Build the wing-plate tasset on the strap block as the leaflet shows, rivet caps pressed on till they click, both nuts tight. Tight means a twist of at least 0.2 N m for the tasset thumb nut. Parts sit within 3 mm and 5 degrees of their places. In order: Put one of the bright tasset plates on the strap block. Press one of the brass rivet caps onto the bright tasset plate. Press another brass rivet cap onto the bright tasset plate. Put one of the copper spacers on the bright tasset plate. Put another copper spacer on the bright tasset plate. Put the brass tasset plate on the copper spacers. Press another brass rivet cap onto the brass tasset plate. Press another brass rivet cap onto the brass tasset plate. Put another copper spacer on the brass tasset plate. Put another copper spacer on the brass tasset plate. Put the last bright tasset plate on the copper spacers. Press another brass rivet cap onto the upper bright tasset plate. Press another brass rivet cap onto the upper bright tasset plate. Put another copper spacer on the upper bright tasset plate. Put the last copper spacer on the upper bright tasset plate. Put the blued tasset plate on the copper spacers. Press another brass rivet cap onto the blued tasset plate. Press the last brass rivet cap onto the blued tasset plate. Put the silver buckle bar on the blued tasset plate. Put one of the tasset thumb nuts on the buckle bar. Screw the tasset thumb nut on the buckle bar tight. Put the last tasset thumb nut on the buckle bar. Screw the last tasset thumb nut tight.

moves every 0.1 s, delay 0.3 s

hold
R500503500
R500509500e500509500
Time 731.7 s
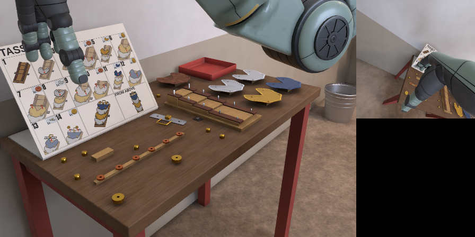C526 R459532364500600500435500576115t519487648i527625649m505626650r484626645e545525373

R500515500e500516500
R500515500e499516500
R500509500e500510500
hold
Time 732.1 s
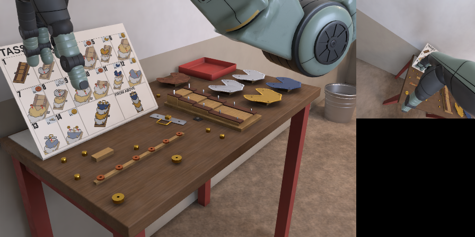C526 R459535364500600500435500576115t519487648i527625649m505626650r484626645e545527373

hold
hold
hold
hold
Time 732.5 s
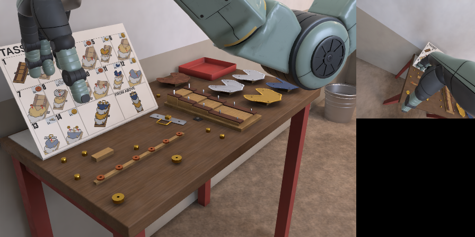C526 R459538364500600500435500576115t519487648i527625649m505626650r484626645e545531373

hold
Ri501500500r500490501
Ri502500500m502500500r500456495
Ri503500500r502427464
Rm503500500r503439441
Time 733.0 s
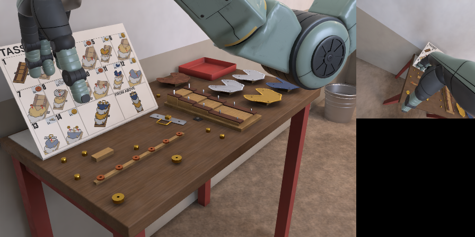C526 R459538364500600500435500576115t519487648i528625649m505626650r484624646e545531373

Rr503471448
Rm501500500r501496472
Rr500500490
Rr500500495
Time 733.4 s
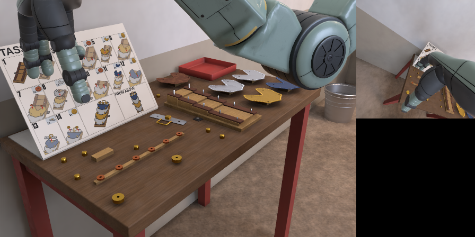C526 R459538364500600500435500576115t519487647i530625649m508626650r486548591e545531373

R501501504t500503501i500494501m500497500r500500497
R503503511t500507501i500491501m500493500
R506507523t500510501i500489500m500490500
R509510536500499500500t500510500i500490500m500489500
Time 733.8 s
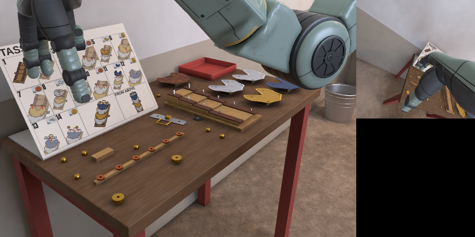C526 R459538364500600500435500576115t519487647i530625649m508626650r487548581e545531373

R511513546t500510500i500490500m500489500
R512515550t500510500i500495500m500490500
R513515551500499500500t500505500i500496500m500495500
R513515551t500505500i500498500m500496500
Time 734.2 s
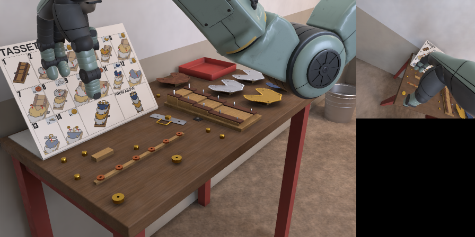C526 R463543379500600500435500576091t520500649i530609650m508612650r486548580e549540382

R513516551t500506500i500497500m500497500r500500499
R513516551t500501500i501500500m500499500r500501500
R514515551501499500500t500503500i500499500m500498500r500501500
R516515550t500499500m499500500r500500501
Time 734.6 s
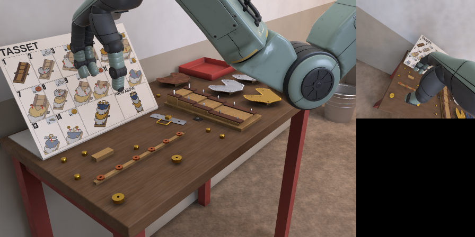C526 R468550402500600500434500575077t520508649i530604650m508605650r486548579e555550395

R517516549500499499500m499500500
R518516549500499499500m500501500
R519515549500499500500m501500500
R519515549
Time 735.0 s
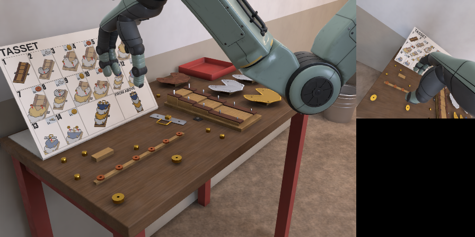C526 R474556422500600500433500574075t520509649i530604650m508604650r486549580e561556404

R520516549501499500500
R520516548501499500500
R520516548500499500500
R521515548
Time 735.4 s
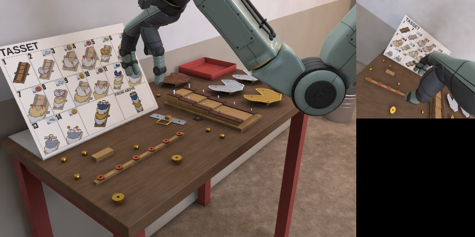C526 R483563443500600499431501573076t520509649i530604650m508604650r486549580e569561415

R523516547501499500500
R524516546
R526515546500499500500
R526515545
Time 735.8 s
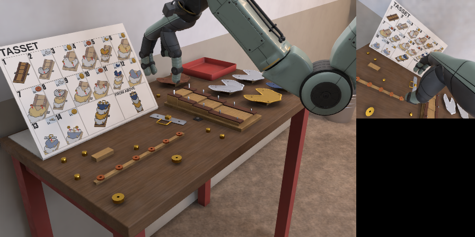C526 R492570465500600499430501571076t520509649i530604650m508604650r486548580e578565423

R526516545501499501500
R526516545
R527516545501499500500
R527515544
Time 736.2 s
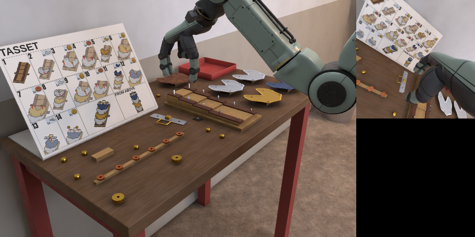C526 R505578488500600500428500570076t520509649i530604650m508604650r486548580e589568431

R528515544
R529515544500499500500
R531515543
R532515542
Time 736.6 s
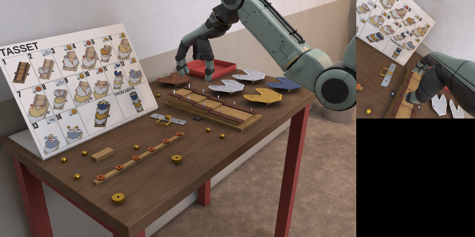C526 R517585507500600500428500569076t520509649i530604650m508604650r486548580e595569436

R532515541501499500500
R532515541
R532515541
R532515540501500500500
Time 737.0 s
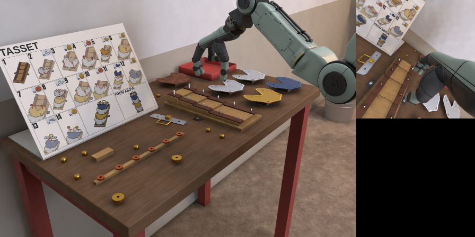C526 R529591524500600499427501568076t520509649i530604650m508604650r486548580e598568442

R529514536
R525511531
R518508523501499500500
R511505514
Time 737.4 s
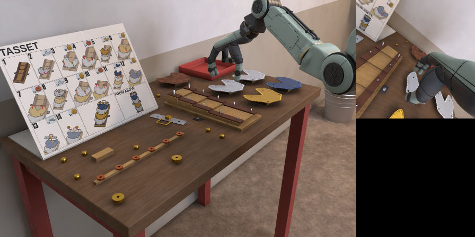C526 R543597542500600499426500567076t520509649i530604650m508604650r486548580e603566450

R506503507
hold
hold
R500499500
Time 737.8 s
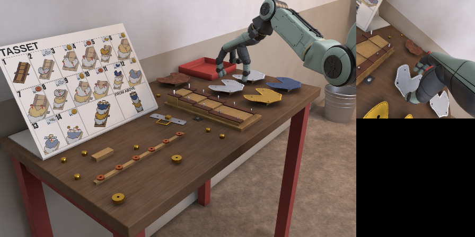C526 R550601551500600500425500566076t520509649i530604650m508604650r486548580e605563456

hold
R500500500
R500501500t500498500i500502500m500502500
R498505500t500496500i500504500m500504500
R497510500499500500500
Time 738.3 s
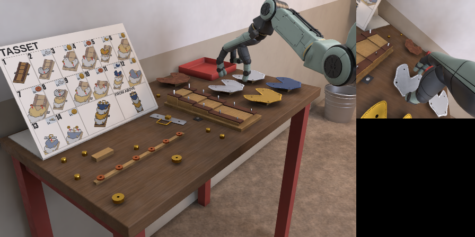C526 R551601551500600500425500566076t520509649i530604650m508604650r486548580e605563456

R497515500
R498517500
R500514499
R500509500
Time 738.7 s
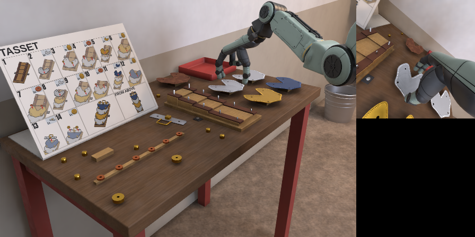C526 R550604551500600499425500566083t519505649i530607650m509608650r486548580e605563456

R500504500
hold
Ri500499500m500498500
Ri500496500m500495500
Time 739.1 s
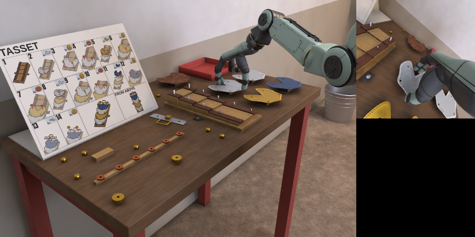C526 R550609551500600499425500566084t519505649i530607650m509608650r486548580e605563455

hold
Ri500496500m500495500
Ri500496500m500495500
Ri501496500m499495500
Ri501495500m499495500
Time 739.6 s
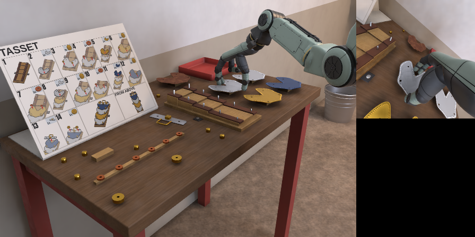C526 R549609551500600500425500566081t520505649i530605650m509605650r486548580e605563455

Ri500495500m499495500
Ri500499500m500495500
Ri500501500m500495500
Rm500495500
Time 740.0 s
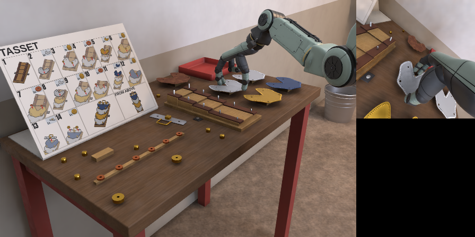C526 R549609551500600500425500566078t520504649i531601650m508601650r486548580e605563455

Rt500505501i500497500m500498500r500500499
Rt500510500i500494500m500497499r500500496
Rt500514500i500492500m500495499
Rr500500496
Rr500500497
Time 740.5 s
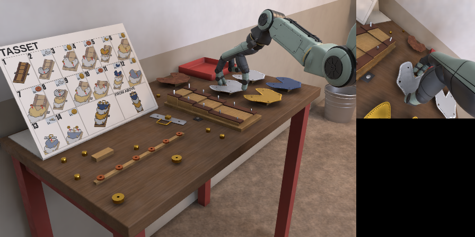C526 R549609551500600500425500566075t520504649i531600650m508597650r487548580e605563455

Rr500500497
Rr500500497
Rr500501497
R500500500
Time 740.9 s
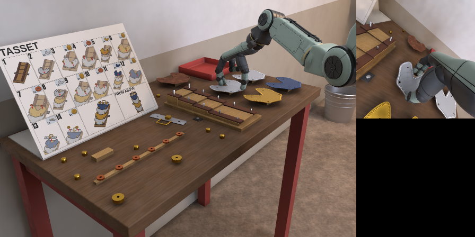C526 R550609551500600500425500566068t519510649i530597650m509596650r487549574e605563455

R500494500r500501497
R500486498
R499475489t501509500r500501497
R498469477
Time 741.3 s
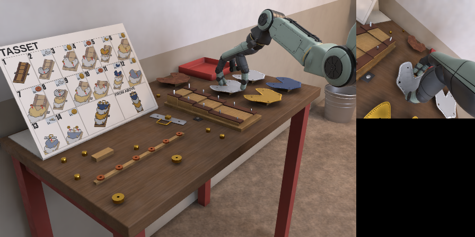C526 R550609551500600499425501566068t519510649i530597650m509596650r487550571e605563455

R498478463
R497491453
R496499447
R497501447
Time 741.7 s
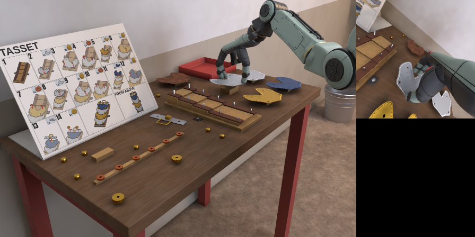C526 R549598544500600500425500566068t519510649i530597650m509596650r486551568e606567449

R497503447
R497504447
R496504447
R497504450
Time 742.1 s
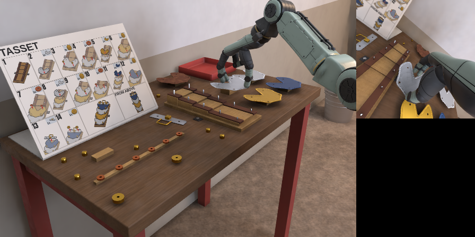C526 R548598524500600500425500566068t519510649i530597650m509596650r486551568e609572436

R497505457
R498506467499499500500
R499507480
R499507492
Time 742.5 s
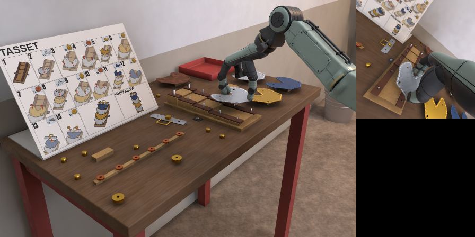C526 R546599501500600500425500566068t519510649i530597650m509596650r486551568e616576419

R499505497
hold
hold
hold
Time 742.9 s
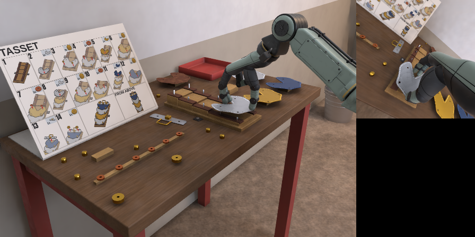C526 R546602492500600500425500566068t519510649i530597650m509596650r486551568e620576412

R500501500
R499503500500499500500
R499503500
R500502501
R501502500
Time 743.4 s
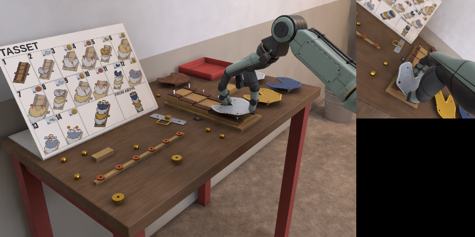C526 R546603491500600499425500566068t519510649i530597650m509596650r486551568e620576411

R500503500
R500502500
hold
hold
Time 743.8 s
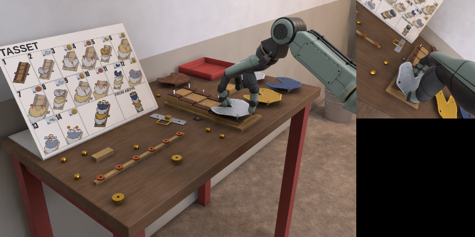C526 R545604491500600499424500565068t519510649i530597650m509596650r486551568e620576411

R500502500
R500504500
R500505499
R500504500
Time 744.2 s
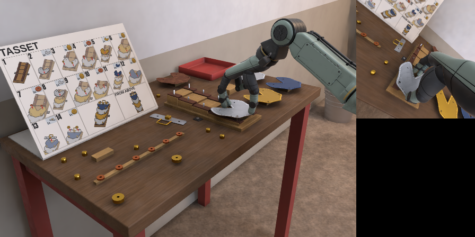C526 R545605492500600499424500565068t519510649i530597650m509596650r486551568e620576411

R500502500
hold
hold
R500500500t501508500i500497499m499497499r500501501
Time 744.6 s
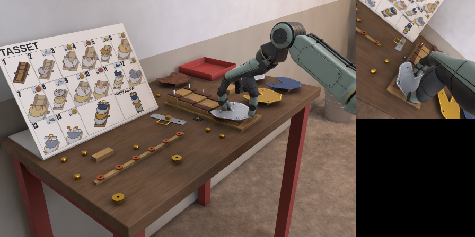C526 R545607491500600499424500565068t519510649i530597650m509596650r486551568e621577411

Rt501502500i500503500m499503500r500499505
Rt500497500i500509500m499509500r500497508
Rt500494500i501510500m499511500r500497509
Ri500508500m500509500r500499507
Ri500503500m500504500
hold
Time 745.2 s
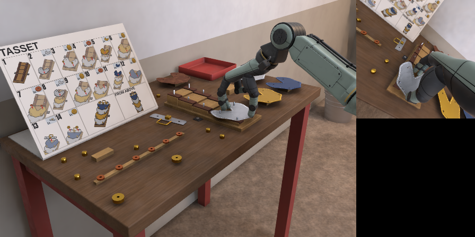C526 R545607491500600499424500565071t519510649i530600650m508600650r487549572e621577411

hold
R500496500
R500490500
R500484500
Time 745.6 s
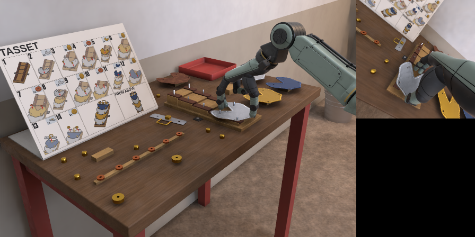C526 R545607491500600499424500565085t519504649i531608650m508608650r487548579e621577411

R500483500
R500487500
R500494500
hold
